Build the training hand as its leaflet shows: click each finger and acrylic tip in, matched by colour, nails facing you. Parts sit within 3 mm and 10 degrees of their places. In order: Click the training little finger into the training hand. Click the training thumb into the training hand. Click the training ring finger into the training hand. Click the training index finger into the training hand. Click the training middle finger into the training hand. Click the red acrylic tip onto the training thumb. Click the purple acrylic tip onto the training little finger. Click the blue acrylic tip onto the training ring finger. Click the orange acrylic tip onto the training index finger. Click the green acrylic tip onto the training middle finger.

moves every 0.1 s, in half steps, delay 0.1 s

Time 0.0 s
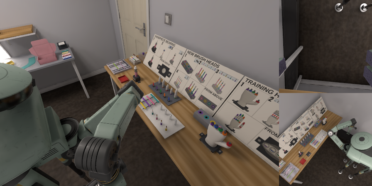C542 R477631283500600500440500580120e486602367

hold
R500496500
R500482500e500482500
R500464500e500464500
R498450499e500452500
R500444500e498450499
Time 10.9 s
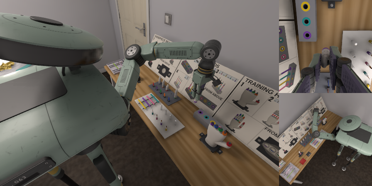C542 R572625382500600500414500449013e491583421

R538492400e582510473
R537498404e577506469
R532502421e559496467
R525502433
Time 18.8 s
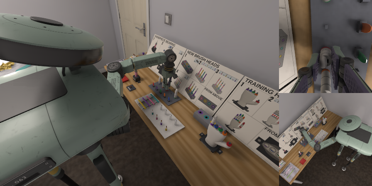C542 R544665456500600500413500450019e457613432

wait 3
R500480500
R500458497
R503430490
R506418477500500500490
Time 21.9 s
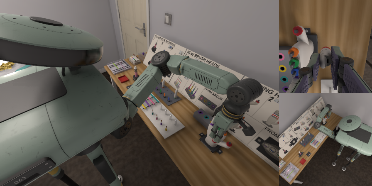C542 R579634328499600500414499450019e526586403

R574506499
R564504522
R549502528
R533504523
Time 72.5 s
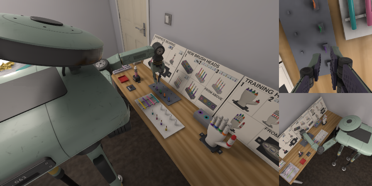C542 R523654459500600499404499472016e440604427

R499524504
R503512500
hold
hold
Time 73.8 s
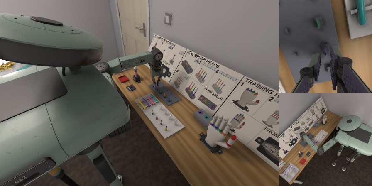C542 R523665460500600500404500472016e439610427

hold
R500500500500500500484
hold
hold
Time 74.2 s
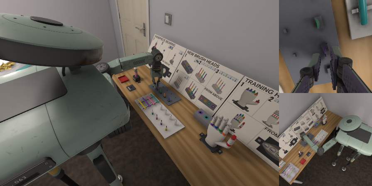C542 R523666461500600500404500472015e439611427

hold
hold
hold
hold
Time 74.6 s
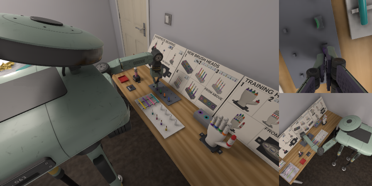C542 R523666461500600500404500472001e439611427

hold
hold
hold
R500500500500508500500
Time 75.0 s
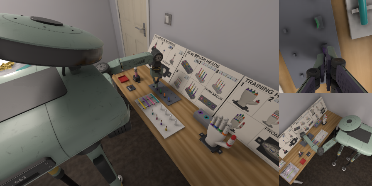C542 R523666461500600500404500472001e439611427

R502496501500516500500
R502480501
R501462498
R506442489
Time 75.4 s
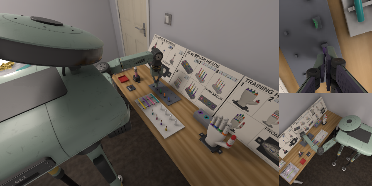C542 R523663461500600500402500478001e439610427

R514430475
R528432451
R544446428
R552460414499498502500
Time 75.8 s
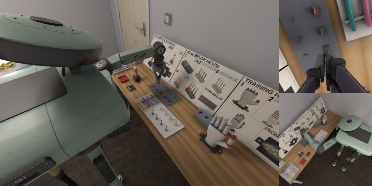C542 R527650453500600500402500478001e441603427

R553466409
R554466408
R554466408
R554466408
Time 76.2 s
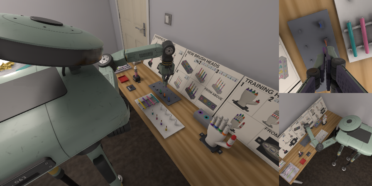C542 R538643435500600500403500477001e448597427

R553468409
R554468408498498499500
R555466406
R554466408
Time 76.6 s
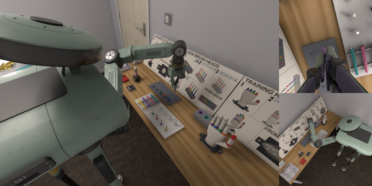C542 R549636415500600500403500476001e459591427

R555466411
R556466409e581490494
R554466408500498500500e583494491
R555468406
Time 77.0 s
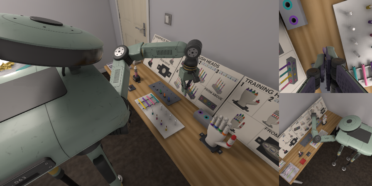C542 R560629396500600500403500476001e474585425

R554466408e586484478
R553468409e588498478
R553472409e587492469
R550480407
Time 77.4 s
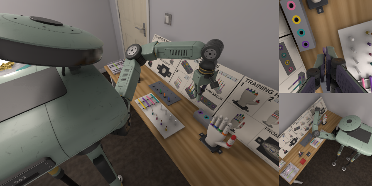C542 R571622377499600500403499476001e493583420

R544484408e577492463
R534496420e569514473
R528502435e556516477
R519504454
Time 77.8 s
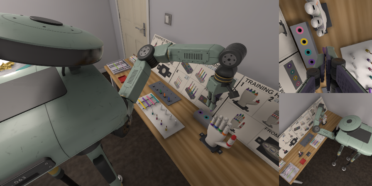C542 R579619359499600500403499476001e509581413

R512500469
R505500484
hold
hold
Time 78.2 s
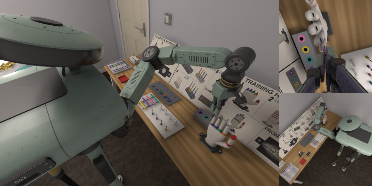C542 R581620354500600500403500476001e515582409

hold
hold
R503506502
R505512504
R503516502
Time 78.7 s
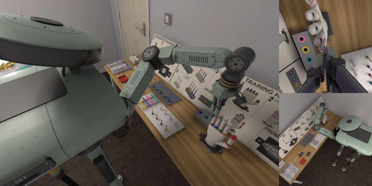C542 R582620354500600500403500476001e514582409

R500514500
R499512502
R499512502
R500514500
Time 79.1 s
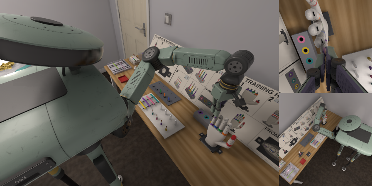C542 R582623354500600500403500476001e515583410

R500514500
R500518500
R500520500
hold
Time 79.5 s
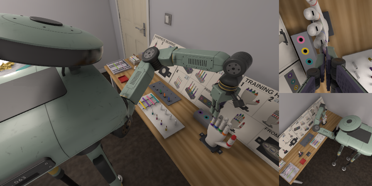C542 R582625354500600500403500476001e514584411

R502512501
R502506501
R500498500
hold
